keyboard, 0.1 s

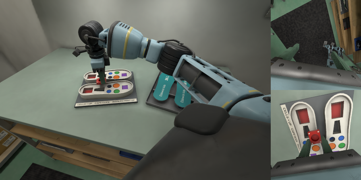R -156 348 444, 1 100 -1, -17 1 98, 35. L -515 105 -225, 0 100 0, 75 0 66, 110. Base. Head -41 44. Camera 425, 0 69 72, 100 0 0

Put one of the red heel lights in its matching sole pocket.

R> a15 s8 e1 x5
